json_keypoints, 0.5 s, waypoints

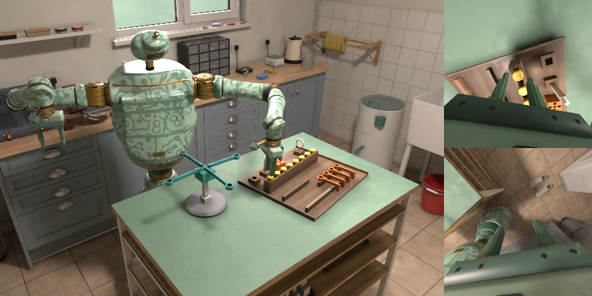R 336 -393 275, -1 0 -100, 1 -100 0, 60. L 459 439 110, -1 -1 -100, -100 -5 1, 37. Base. Camera 1694 -28 904, -87 18 -47, 21 98 -1
{"right": {"points": [337.5, -393.1, 394.6, 335.3, -353.4, 274.5, 336.4, -433.3, 274.7]}, "left": {"points": [459.5, 439.4, 229.8, 430.2, 437.2, 110.0, 487.0, 440.1, 109.6]}, "base": [0.0, 0.0, 0.000]}

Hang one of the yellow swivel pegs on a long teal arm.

{"right": {"points": [337.8, -393.2, 394.4, 335.5, -353.6, 274.3, 336.6, -433.5, 274.5]}, "left": {"points": [457.1, 442.4, 199.6, 429.0, 441.3, 79.5, 485.7, 444.3, 79.7]}, "base": [0.1, 0.0, 0.000]}
